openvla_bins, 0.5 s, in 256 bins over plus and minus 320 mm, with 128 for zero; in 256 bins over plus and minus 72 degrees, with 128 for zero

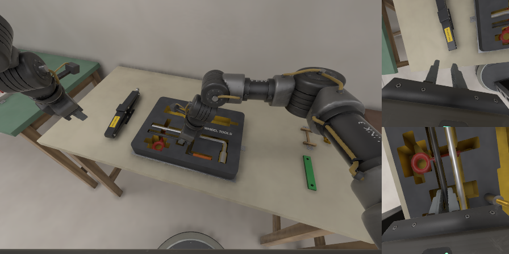R -35 50 666, -35 51 79, 29 -74 60, 14. L -361 -46 529, -9 31 95, 73 66 -15, 30. Base. Head 0 50. Camera 597, 0 -64 -77

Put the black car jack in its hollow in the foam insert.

128 128 128 128 128 128 71 135 116 165 129 129 98 134 128 128 128 128 128
